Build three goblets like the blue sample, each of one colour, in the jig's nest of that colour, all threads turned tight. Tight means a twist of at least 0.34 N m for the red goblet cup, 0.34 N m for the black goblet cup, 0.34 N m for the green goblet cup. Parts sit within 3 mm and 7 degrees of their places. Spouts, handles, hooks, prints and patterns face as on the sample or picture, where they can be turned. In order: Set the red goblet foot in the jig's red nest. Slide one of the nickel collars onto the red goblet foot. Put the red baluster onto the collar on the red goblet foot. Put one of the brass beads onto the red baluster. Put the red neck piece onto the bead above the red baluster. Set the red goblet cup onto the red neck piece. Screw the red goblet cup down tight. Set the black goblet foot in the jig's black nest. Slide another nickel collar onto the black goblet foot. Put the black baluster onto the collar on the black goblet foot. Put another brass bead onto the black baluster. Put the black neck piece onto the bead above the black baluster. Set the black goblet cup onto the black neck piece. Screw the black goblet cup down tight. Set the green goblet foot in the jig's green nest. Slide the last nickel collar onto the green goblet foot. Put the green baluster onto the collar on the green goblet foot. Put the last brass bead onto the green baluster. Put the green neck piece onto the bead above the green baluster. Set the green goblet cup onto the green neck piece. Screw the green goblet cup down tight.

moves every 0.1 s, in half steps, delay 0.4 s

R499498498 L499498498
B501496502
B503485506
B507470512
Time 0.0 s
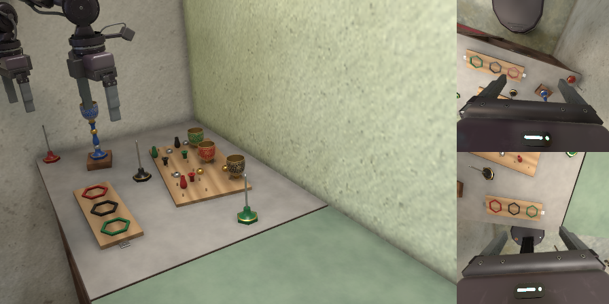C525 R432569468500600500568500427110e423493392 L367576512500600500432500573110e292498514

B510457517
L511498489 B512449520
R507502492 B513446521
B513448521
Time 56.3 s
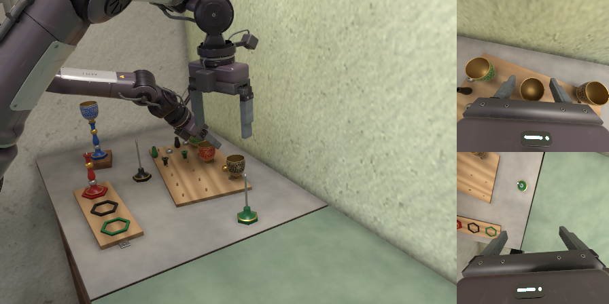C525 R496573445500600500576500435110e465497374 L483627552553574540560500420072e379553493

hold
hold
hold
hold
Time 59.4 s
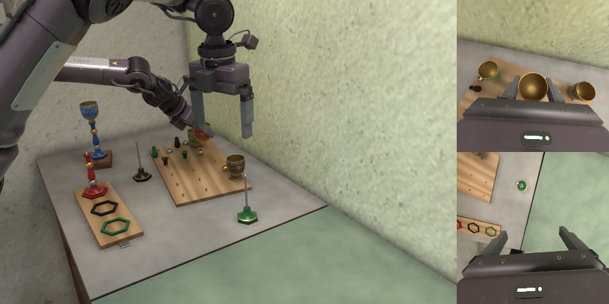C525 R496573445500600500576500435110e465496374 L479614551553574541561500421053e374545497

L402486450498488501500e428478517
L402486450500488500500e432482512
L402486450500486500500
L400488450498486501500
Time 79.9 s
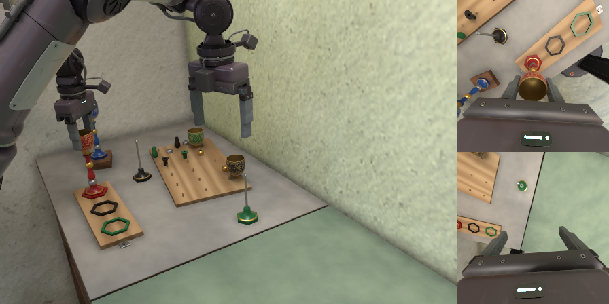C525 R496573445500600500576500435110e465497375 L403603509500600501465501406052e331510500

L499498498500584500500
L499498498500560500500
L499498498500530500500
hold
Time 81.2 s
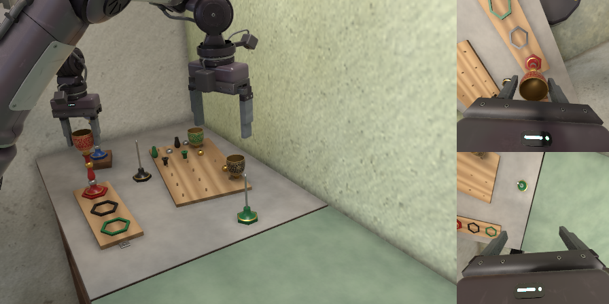C525 R496573445500600500576500435110e465497375 L403603509500600500400500507062e332507499

L499500498500402500500
L497500499499394498500
L497498499499392498500e499516510
L497498499500392500500
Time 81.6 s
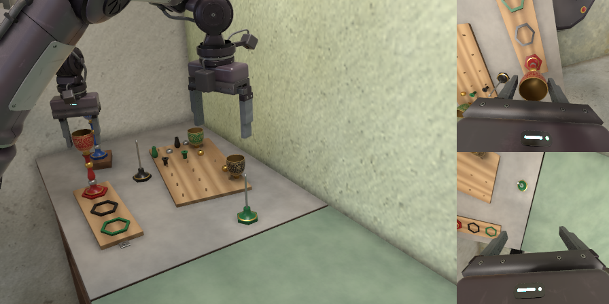C525 R496573445500600500576500435110e465497375 L403603509500600500401500485062e332509499

L498498497500394500500
L500500496500392500500
L499500498500392500500e507506503
L497500499500394500500e507494496
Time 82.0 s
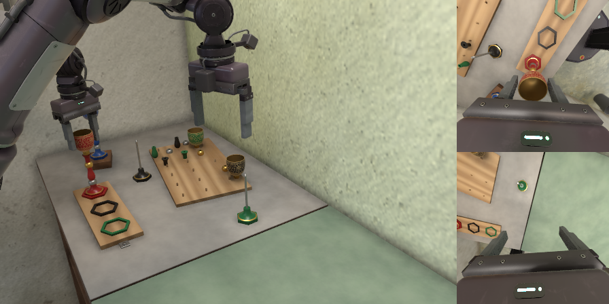C525 R496573445500600500576500435110e465497375 L403603509500600500449500414062e331513502

L498498497500394500500
L499498498500392500500e507500500
L497498499500392500500e508494497
L499498498500392500500
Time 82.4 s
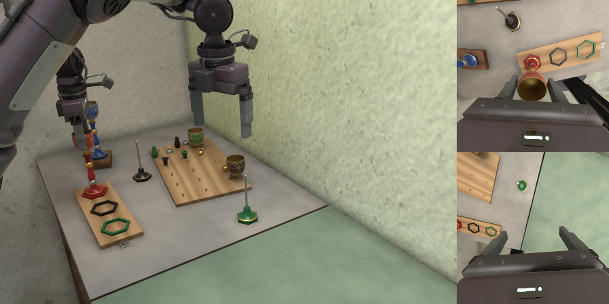C525 R496573445500600500576500435110e465497375 L403603509500600500519500402062e330516504

L499498498500392500500e506502501
L497500499500394500500e508496497
L499498498500394500500
L498498497500392500500e506500498
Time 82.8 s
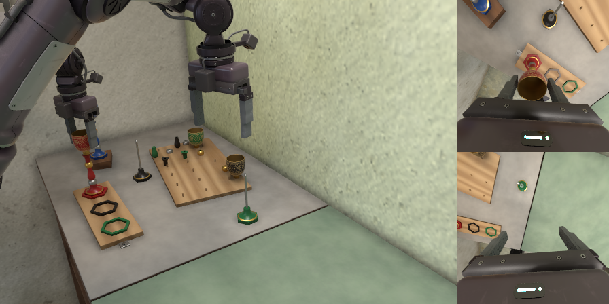C525 R496573445500600500576500435110e465497375 L403603509500600500585500447062e330515503

L496500498500392500500
L499498498500394500500e507500500
L499498498500392500500e510492496
L499498498500392500500
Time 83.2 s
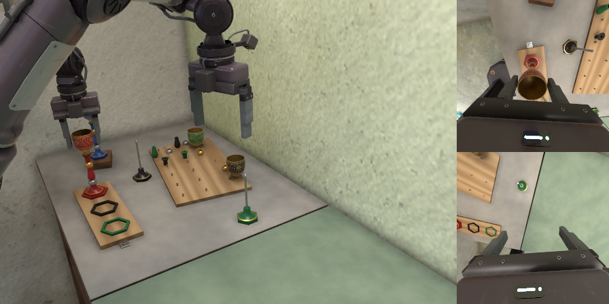C525 R496573445500600500576500435110e465497375 L403603509500600500593500536062e330516504

L499500498500394500500e507506503
L497500499500394500500e506496498
L497498499500392500500
L498498497500392500500e504506502
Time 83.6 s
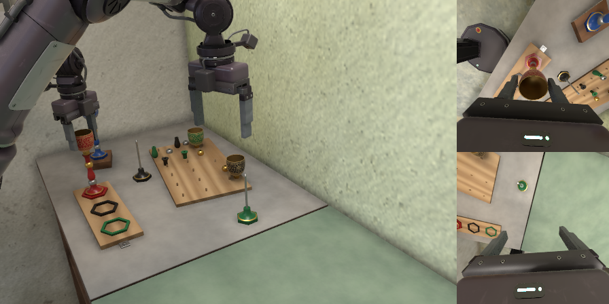C525 R496573445500600500576500435110e465497375 L403603509500600500546500589062e330515503

L498500497500394500500e505496497
L499498498500408500500
L499498498500426500500
L497500499499456498500e504504502
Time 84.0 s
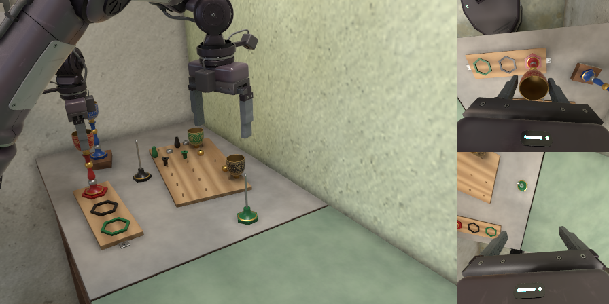C525 R496573445500600500576500435110e465496375 L403603509500600500457500590062e330516504

L497500499499484498500
hold
hold
L499498498500500500486
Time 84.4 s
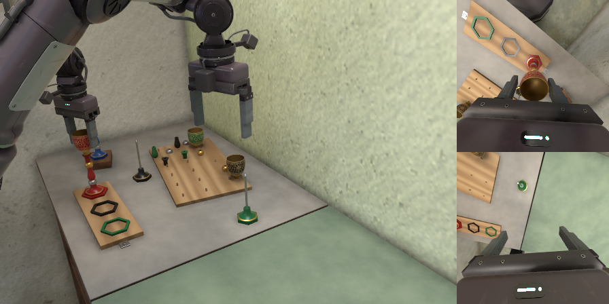C525 R496573445500600500576500435110e465497375 L403603509500600500412500547062e331517504

hold
hold
hold
hold
hold
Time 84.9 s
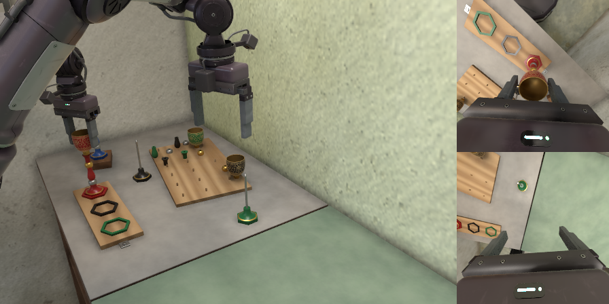C525 R496573445500600500576500435110e465497375 L403603509500600500410500544062e330516504

L498498497500504500496
L499498498501526502500
L499498498501556502500
L499500498500582500500
L499500498500600500500e506484491
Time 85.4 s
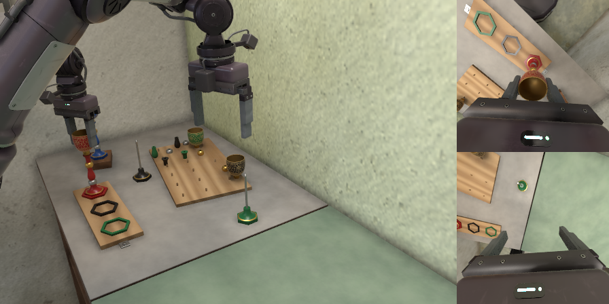C525 R496573445500600500576500435110e465497375 L403603509500600500410500544051e330516504

L499500498502606499500
L499500498502606499500e507482489
L499500498500606500500
L499500498500608500500
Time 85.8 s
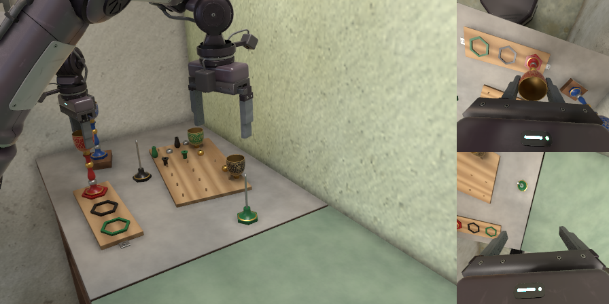C525 R496573445500600500576500435110e465497375 L403603509500600500441500581051e331515504

L499500498500608500500e508496497
L499500498502608499500
L499500498502606499500e506504501
L499500498502606499500
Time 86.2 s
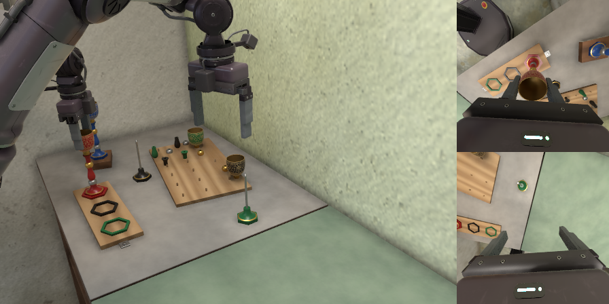C525 R496573445500600500576500435110e465497375 L403603509500600500509500600051e331511501

L500500500502608499500e506502501
L500500500502608499500e503506505
L500500500501606497500
L500500500501606497500e501502502
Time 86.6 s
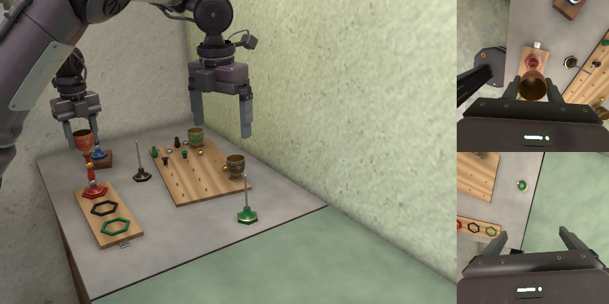C525 R496573445500600500576500435110e465497375 L403603509500600500579500561051e331510500

L501500497501608497500
L501500497501608497500e501502502
L501498497499608498500e500508504
L501500497499608498500
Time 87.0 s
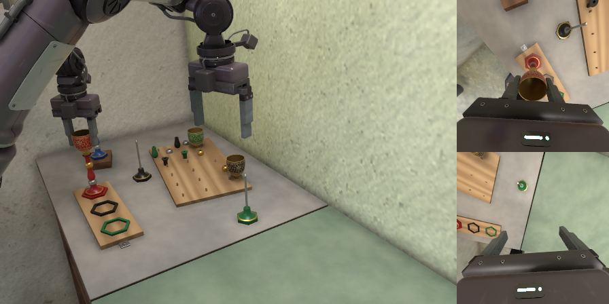C525 R496573445500600500576500435110e465497375 L402603509499600500599501484051e332510500

L501500497499606498500e499506503
L500498496499606498500
L498498497497608499500e500506504
L498498497497608499500
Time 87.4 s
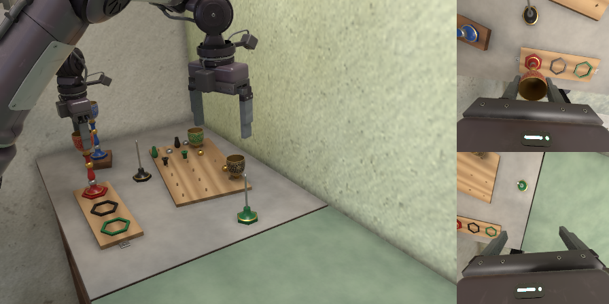C525 R496573445500600500576500435110e465497375 L403603509499600501555501416051e332510500

L498500497498606501500e506502501
L500498496498606501500e507506503
L498498497498608501500
L498500497498606501500
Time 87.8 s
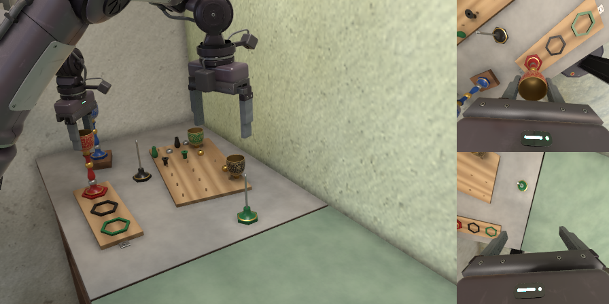C525 R496573445500600500576500435110e465497375 L403603509500600501476501403051e331510500

L498500497500592500500
L499500498500574500500
L497500499500544500500
L499500498500516500500
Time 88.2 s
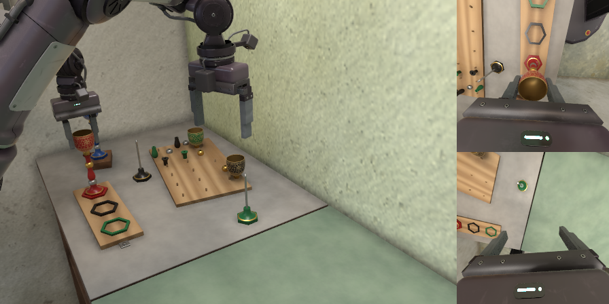C525 R496573445500600500576500435110e465497375 L403603509500600500408500461051e331510500

hold
hold
L499500498500500500511
hold
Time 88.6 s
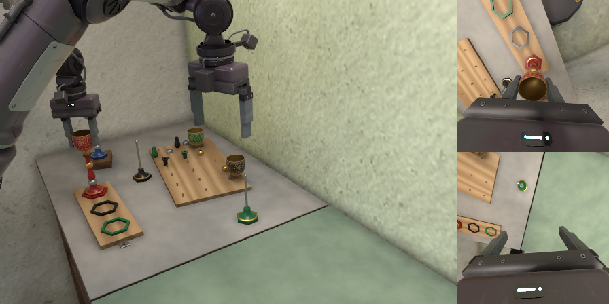C525 R496573445500600500576500435110e465497375 L403603509500600500400500506051e332508499

hold
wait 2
L497498499
L497498499500498500500
L499498498500474500500
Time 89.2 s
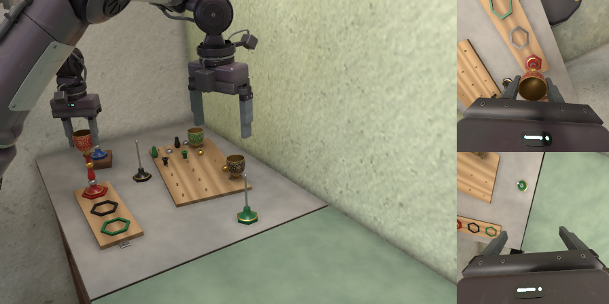C525 R496573445500600500576500435110e465497375 L403603509500600500400500506055e332508499

L499498498500442500500
L499498498500418500500
L497498499500402500500e504514510
L497500499502394499500
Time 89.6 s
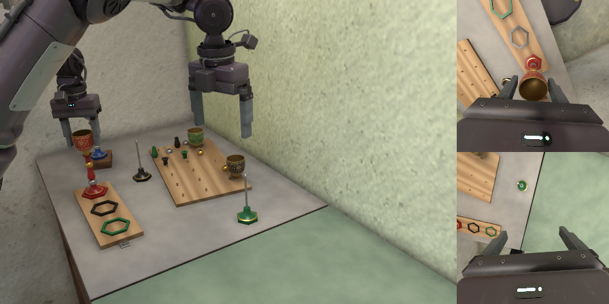C525 R496573445500600500576500435110e465497375 L403603509500600500400500506062e332508499

L499500498502394499500
L499500498500394500500
L499498498500392500500
L499498498500394500500e504512507
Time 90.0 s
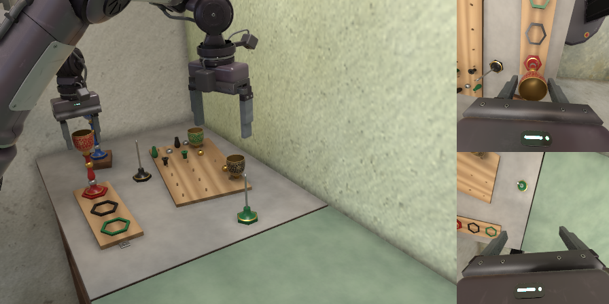C525 R496573445500600500576500435110e465497375 L403603509500600500419500441062e331510501

L497498499500394500500
L498498497500392500500e504500500
L498500497500392500500
L499498498500394500500e505506504
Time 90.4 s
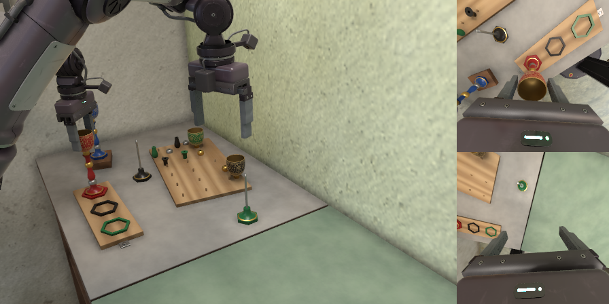C525 R496573445500600500576500435110e465497375 L403603509500600500488500401062e331515503

L497500499500394500500e506496498
L499500498500394500500
L498498497500392500500e504500500
L497498499500392500500e505494497
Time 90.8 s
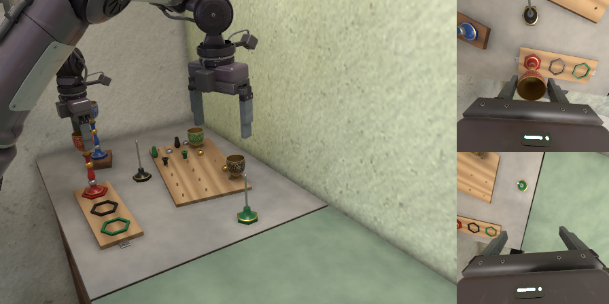C525 R496573445500600500576500435110e465497375 L403603509500600500565500424062e330516504

L499498498500394500500
L499498498502394499500e506504501
L497500499500392500500e505494497
L499498498500392500500
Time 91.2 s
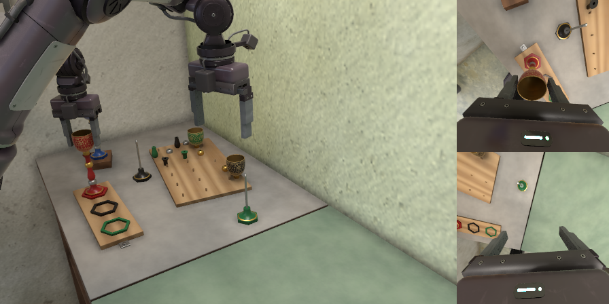C525 R496573445500600500576500435110e465497375 L403603509500600500600500496062e330516504

L499498498500394500500e507500500
L496500498500394500500e506496498
L498498497500394500500
L499498498500394500500e506502501
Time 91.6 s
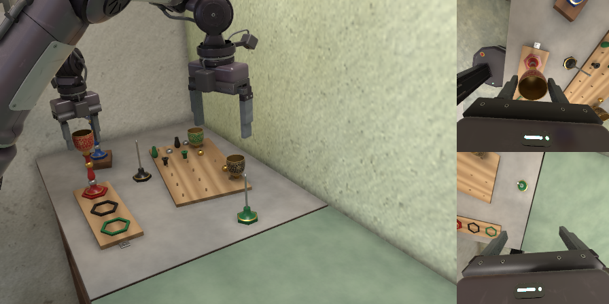C525 R496573445500600500576500435110e465497375 L403603509500600500571500570062e330516504

L497500499500392500500e505496497
L499498498500392500500
L499500498500394500500e503514508
L499500498500408500500e504504502
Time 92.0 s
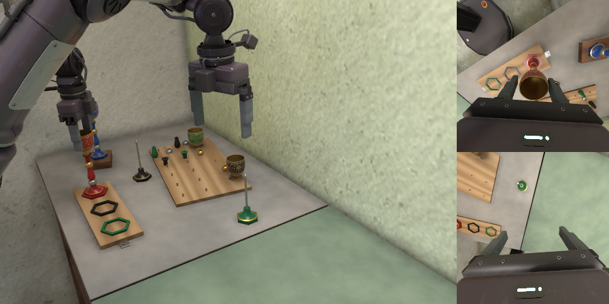C525 R496573445500600500576500435110e465496375 L403603509500600500508500600062e330516504

L499498498500428500500e504492495
L499498498500456500500
hold
hold
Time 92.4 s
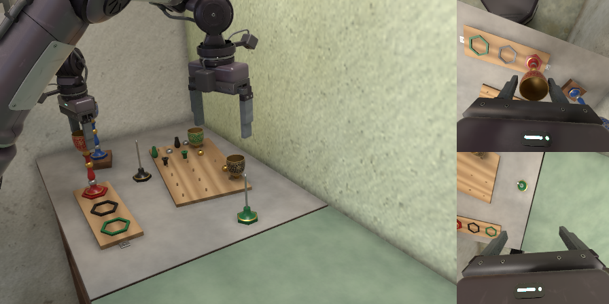C525 R496573445500600500576500435110e465497375 L403604509500600500426500567062e330517505

L499498498502500499486
hold
hold
hold
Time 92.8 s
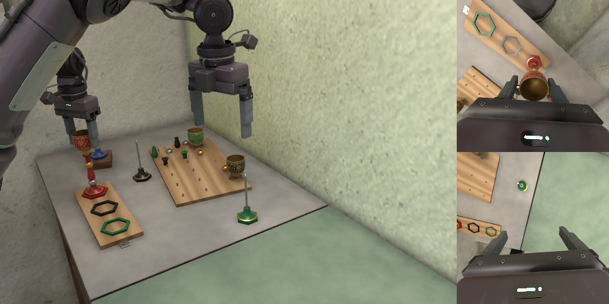C525 R496573445500600500576500435110e465497375 L403603509499600500411500545062e331516504

hold
hold
L496500498500500500495
hold
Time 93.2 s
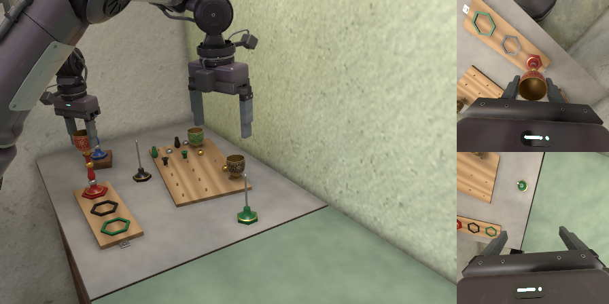C525 R496573445500600500576500435110e465497375 L403603509500600501411500545053e331516504

L499500498500502500500
L499500498498524501500
L499500498500550500500
L499500498500572500500e507486493
L499500498500586500500
L499500498500592500500
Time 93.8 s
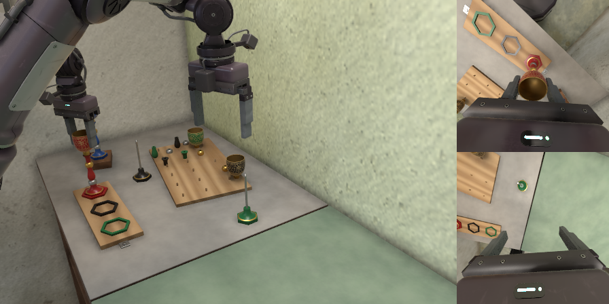C525 R496573445500600500576500435110e465497375 L403603509500600500411500545052e330516504

L499500498500594500500e510484489
L499500498502594499500
L498500497502594499500
L499500498500592500500
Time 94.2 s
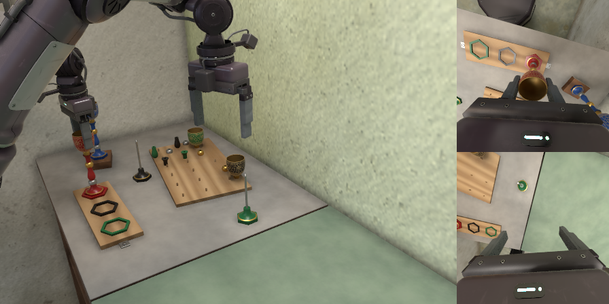C525 R496573445500600500576500435110e465497375 L403603509500600500445500583052e331514503

L499500498500592500500e509498499
L499500498502582499500
L499500498502564499500
L499500498500538500500
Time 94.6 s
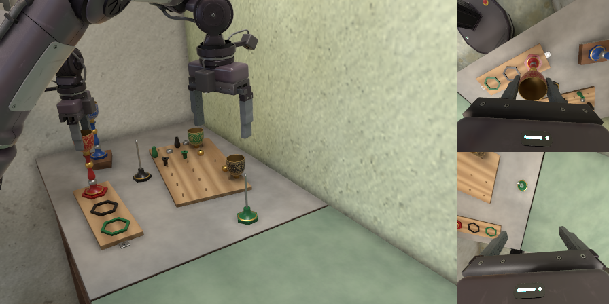C525 R496573445500600500576500435110e465497375 L403603509500600500504500600052e331511501

hold
L499500498502504499500
hold
hold
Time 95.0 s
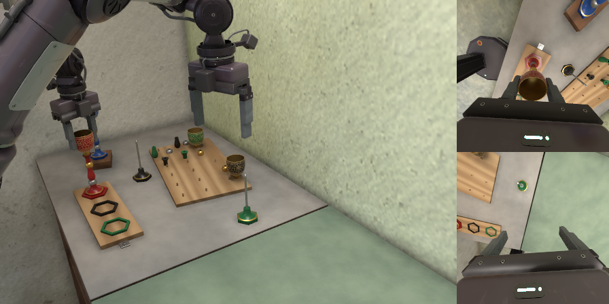C525 R496573445500600500576500435110e465497375 L403603509500600500568500574052e331510500

L500500500500526500500e505512508
L500500500500556500500
L499500498502576499500
L499500498502586499500e502506503
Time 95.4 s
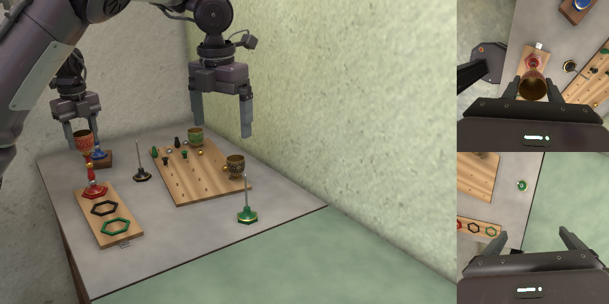C525 R496573445500600500576500435110e465497375 L403603509500600500572500569052e331509500

L499500498502590499500
L499500498500592500500
L499500498500594500500e504504502
L499500498500592500500
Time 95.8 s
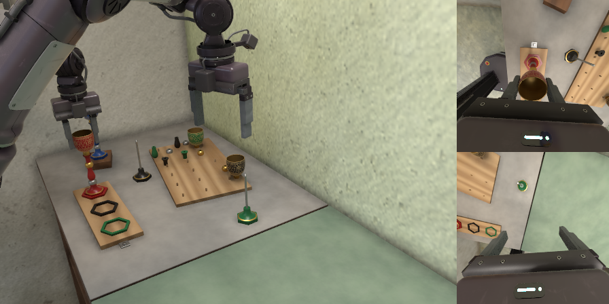C525 R496573445500600500576500435110e465497375 L403603509499600499588501547052e332510500

L500500500499580498500
L501500497499562498500
L500498496500538500500e507504503
hold
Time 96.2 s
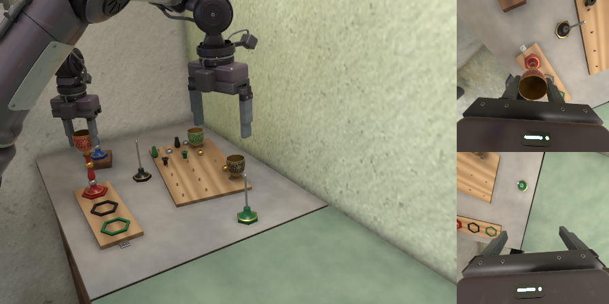C525 R496573445500600500576500435110e465497375 L402603509500600500596501473051e331510501

hold
hold
L499498498500524500500
L499498498500542500500
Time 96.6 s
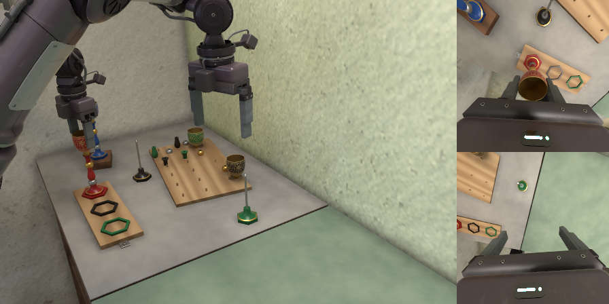C525 R496573445500600500576500435110e465497375 L403604509500600500576500435053e331510501

L499498498500544500500
L499500498500538500500e504510507
L499500498500522500500
L499500498
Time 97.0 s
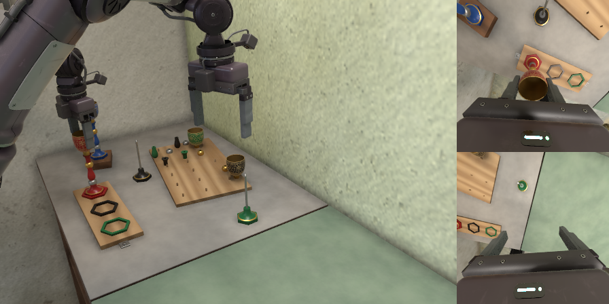C525 R496573445500600500576500435110e465497375 L403604509500600500571500429053e331510501

hold
hold
L499500498502528499492
L499500498502552499500
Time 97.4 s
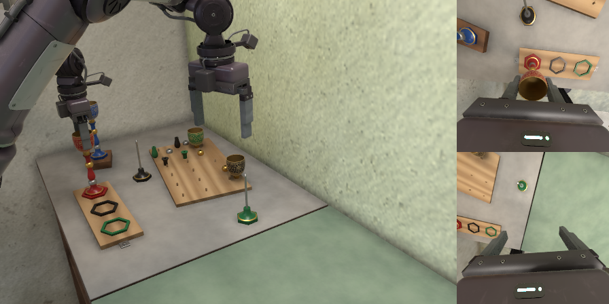C525 R496573445500600500576500435110e465496375 L403603509500600500551500414051e331511501

L498500497500556500500
L498500497500546500500
L498500497500528500500
L498500497500514500500
hold
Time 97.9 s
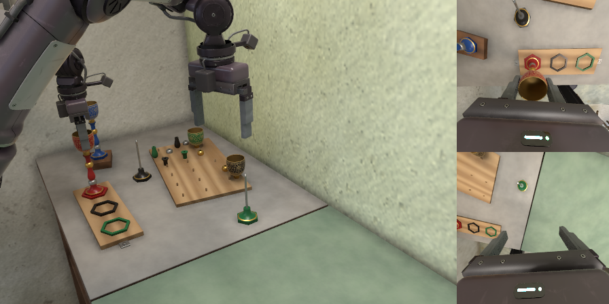C525 R496573445500600500576500435110e465496375 L403603509500600500540500408053e331510501

hold
hold
hold
L499500498500504500519
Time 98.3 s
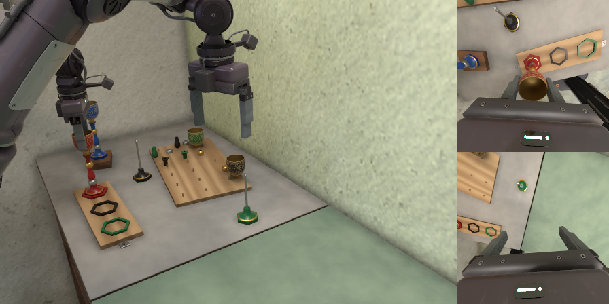C525 R496573445500600500576500435110e465496375 L403604509500600500516500401052e331510500

hold
hold
hold
hold
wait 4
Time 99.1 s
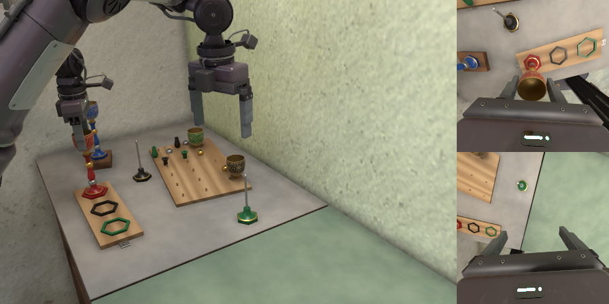C525 R496573445500600500576500435110e465496375 L403604509500600500515500401058e332509500

hold
L499472498500500500480
L501448502
L515434512502504492500
L534436528502510480500
L558458551501518468500
